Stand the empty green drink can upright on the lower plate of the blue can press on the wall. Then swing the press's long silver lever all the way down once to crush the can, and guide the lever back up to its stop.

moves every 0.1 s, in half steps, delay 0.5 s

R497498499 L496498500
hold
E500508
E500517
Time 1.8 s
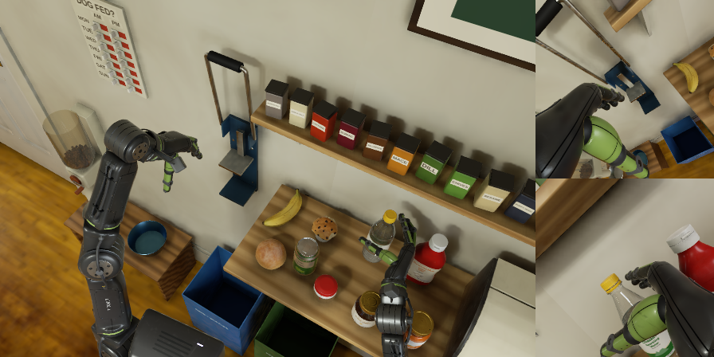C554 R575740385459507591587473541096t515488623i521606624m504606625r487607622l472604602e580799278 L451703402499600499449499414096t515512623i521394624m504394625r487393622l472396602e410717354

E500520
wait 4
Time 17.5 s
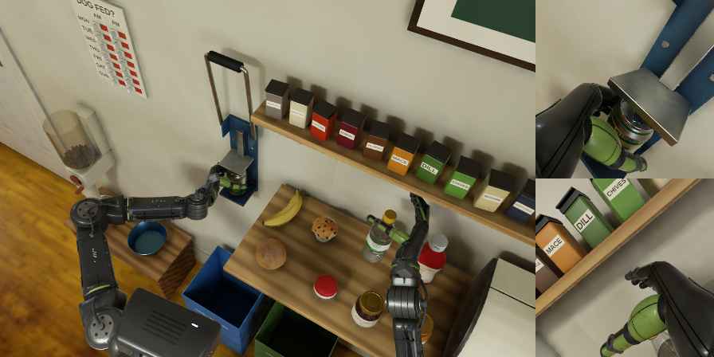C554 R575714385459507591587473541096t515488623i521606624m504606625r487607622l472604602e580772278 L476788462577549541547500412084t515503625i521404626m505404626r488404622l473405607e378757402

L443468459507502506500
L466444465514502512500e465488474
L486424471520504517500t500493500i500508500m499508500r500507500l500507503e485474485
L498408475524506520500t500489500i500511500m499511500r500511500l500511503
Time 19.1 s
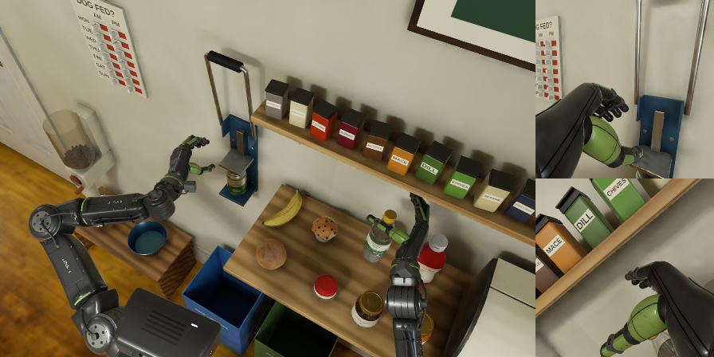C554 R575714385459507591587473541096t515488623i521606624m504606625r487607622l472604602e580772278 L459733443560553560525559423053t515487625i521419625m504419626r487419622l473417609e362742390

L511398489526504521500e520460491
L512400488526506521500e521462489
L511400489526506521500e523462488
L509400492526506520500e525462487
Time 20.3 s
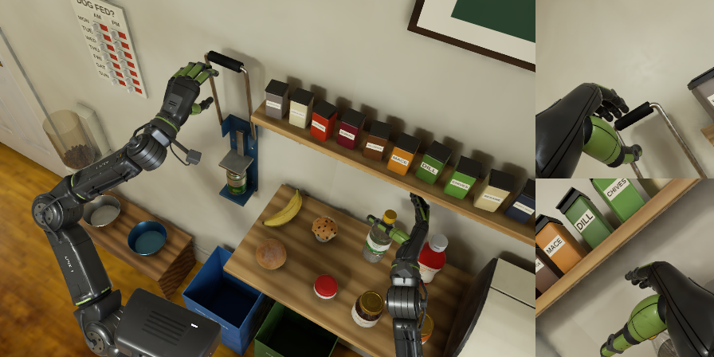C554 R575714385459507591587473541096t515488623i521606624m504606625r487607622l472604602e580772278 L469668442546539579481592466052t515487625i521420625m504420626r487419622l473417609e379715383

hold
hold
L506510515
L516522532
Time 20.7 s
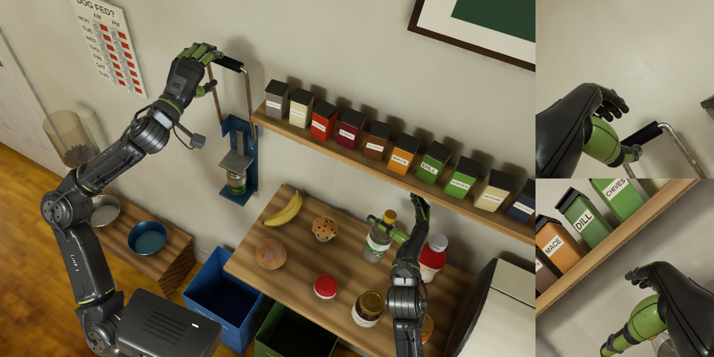C554 R575714385459507591587473541096t515488623i521606624m504606625r487607622l472604602e580772278 L471662444546538580480592467052t515487625i521420625m504420626r487419622l473417609e384713383

L526528546
L528528551m500501500r500504500l500503500
L528526551t500494499i500503500m500502499e529508518
L525522548t500495500i500505500m500505500r500504500l500504500e530506514
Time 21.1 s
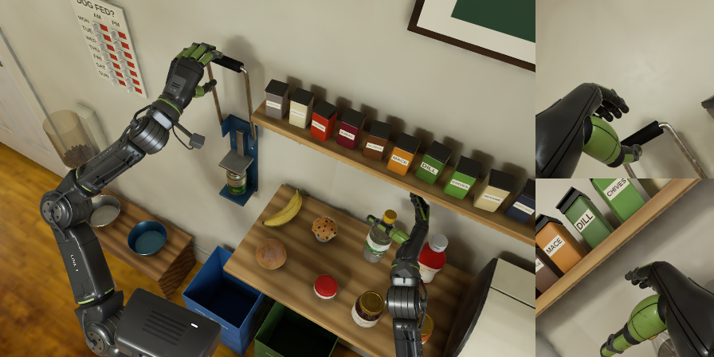C554 R575714385459507591587473541096t515488623i521606624m504606625r487607622l472604602e580772278 L471663445546538580480593468052t515487625i521420625m504420626r487419622l473417609e384713383

L520518537t500495500m500505500r500504500l500504500
L514514527i500502500m500501500
L505504513t501487498i500506499m500503499
Lt500496500i500502500
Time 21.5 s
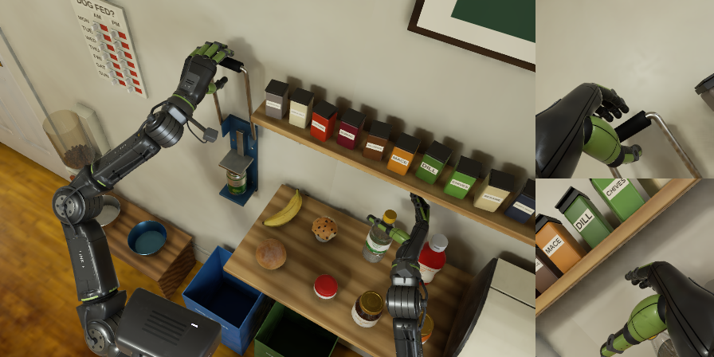C554 R575714386459507591587473541096t515488623i521606624m504606625r487607622l472604602e580772278 L478669457546538580480592467050t515486624i521420625m504421625r487421622l473419609e390716388

Lt500490498i500506499m500505499
L497498497t499499501i500504501m500504501r500507500l500506500
Li500510501m500510501r500512500l500512500
Lt499500501m500509501r500508500
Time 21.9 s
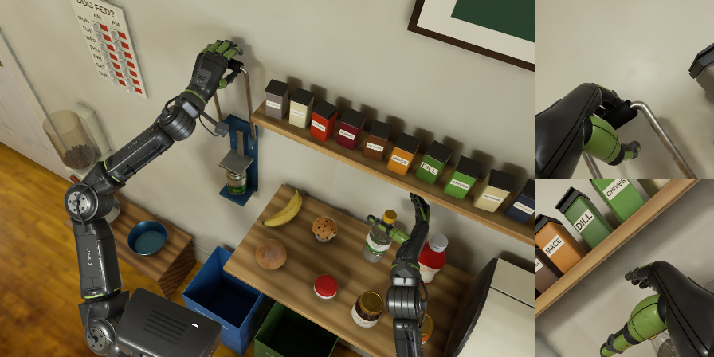C554 R575714385459507591587473541096t515488623i521606624m504606625r487607622l472604602e580772278 L482673463546538580480592467039t516479624i521425625m504425625r487425622l473423609e394717390

Lt500497500i500506500m500505500r500506500l500505500
Lt500496500m500503500l500502500
Lt500498499i500502499l500501500
L497498497t501494498i500506498m500503499r500508500l500508500
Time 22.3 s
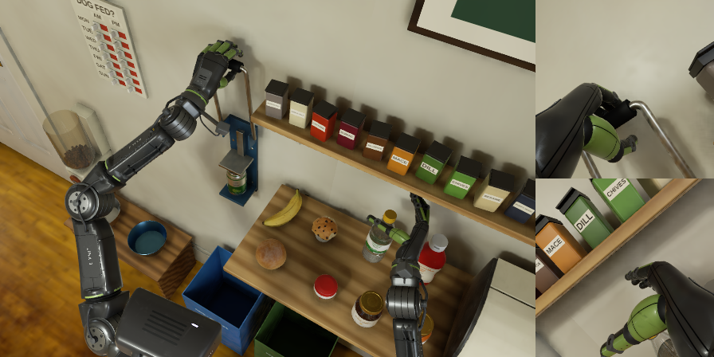C554 R575714385459507591587473541096t515488623i521606624m504606625r487607622l472604602e580772278 L481673463546538580480593468026t515473624i521432626m504431625r487431622l472429609e394717390

L492504491t500496500i500505500m500506500r500506500l500505500
L486508482t500498501r500507499l501500500
L478514468t499499501i500502501m500505500r500507499l501499499
L471518456t500497501i500499500m500506500
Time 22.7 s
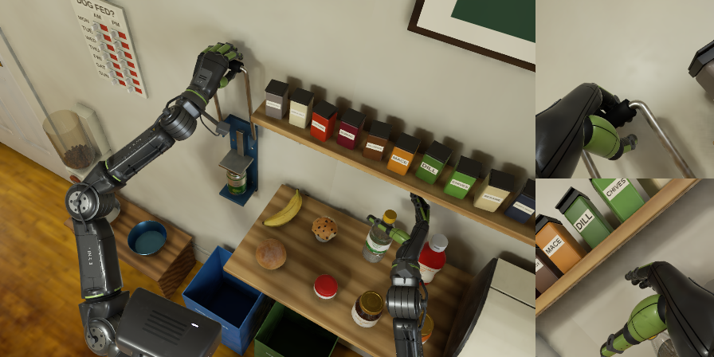C554 R575714385459507591587473541096t515488623i521606624m504606625r487607622l472604602e580772278 L482673463546538580480592467017t515470624i521438626m504438626r487437622l472435609e394717390

L464524446t500496500i500501499m500506500l500501500e446512490
L462528440t500495500l500500501
L462530440501500497500t500494500r501500500l500500501
L466532445503500497500i500499500l500501500
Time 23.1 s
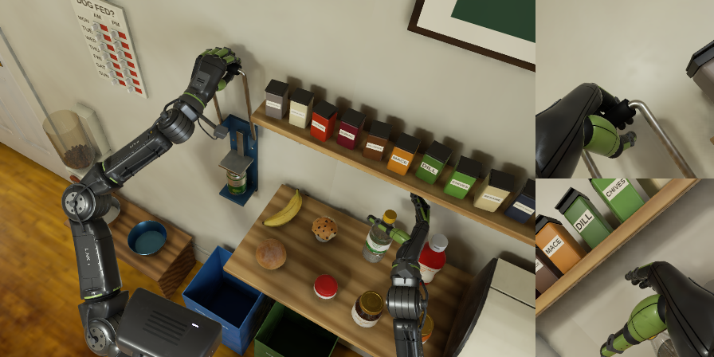C554 R575714385459507591587473541096t515488623i521606624m504606625r487607622l472604602e580772278 L479674459546538580480593468009t515467624i521441626m504443626r487445622l472435609e390718389

L469532452505500496500t500496500i500499500m500501500l501502499
L474528459505502496500t501490495i500505498m500504498r500501500l500503499
L479524465507502497500t502480490i499512496m500506496r500502499e469520494
L482520473507500497500t503474485i499516494m501508495r500503498l500502500
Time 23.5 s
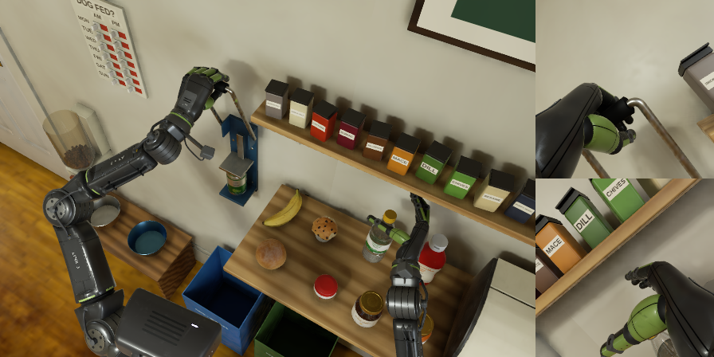C554 R575714385459507591587473541096t515488623i521606624m504606625r487607622l472604602e580772278 L472679446546537581481593469001t515461625i521441625m504449626r487448621l472434610e378721388

L487514479505500496500t502481490i499512496m501506497r500502499
L490514482t501492496i500509497m501502499r500501500l501502500
L488514481503500497500t499502501i500505499m500500501r500499500l501502500
Lt499509503i500502500m500498501l501502500
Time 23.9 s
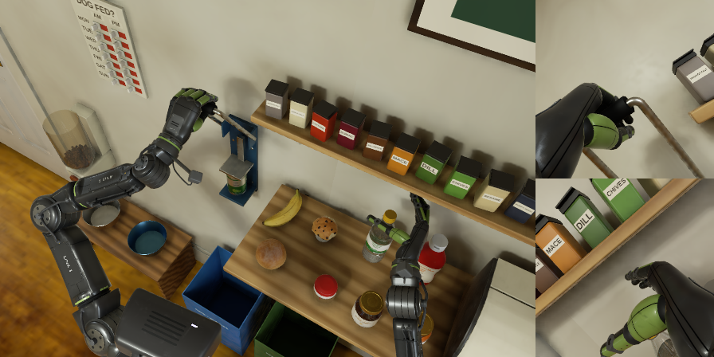C554 R575714385459507591587473541096t515488623i521606624m504606625r487607622l472604602e580772278 L466685437548532582483595473000t516453622i521443624m504451624r488449621l472436609e369727387

Lr500501500l500502500
R493494494 Lt498507502r500501500l500502499
Lt499499499i500508498m500502499
L497500499t500486494i500510496m500504498r500502499l500502500
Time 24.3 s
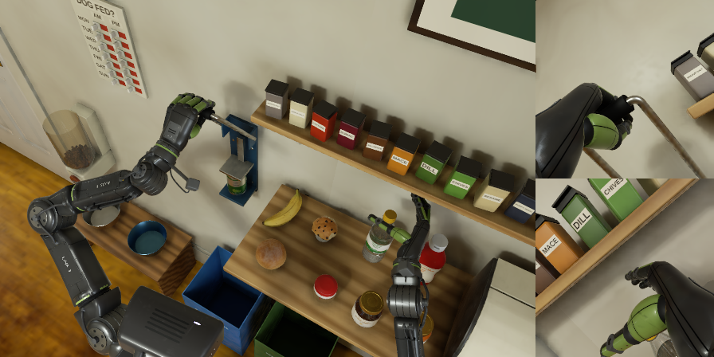C554 R576714386459507591587474542096t515488623i521606624m504606625r487607622l472604602e580772278 L465686436548531582484595474000t517449620i521439625m505452624r488446622l472431610e367728386

R502502506 Lt502476488i499515494m500507496r500504498
L504500505t501485494i499509497m500505498r500502499l500501500
L500498500t500495498i499504499m500502499l500501500
Lt499505502i500501500m500499501r500498501
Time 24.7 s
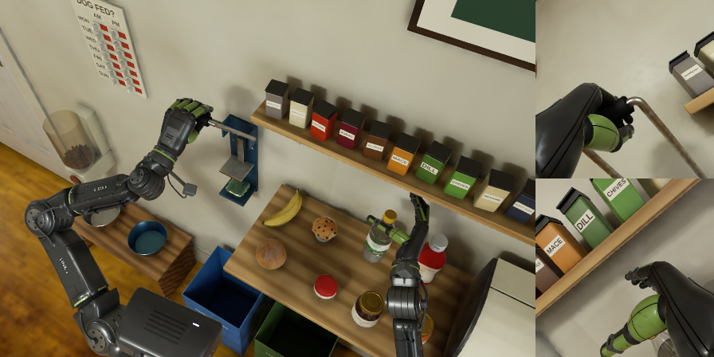C554 R574713384459507591587473541096t515488623i521606624m504606625r487607622l472604602e580772278 L463688433548529582485596475000t516456622i521442625m505451624r488447622l472432609e366730386

Lt498507502i501500500
hold
L496496495
R499498498 L496496495i500501500m500498501l501501500
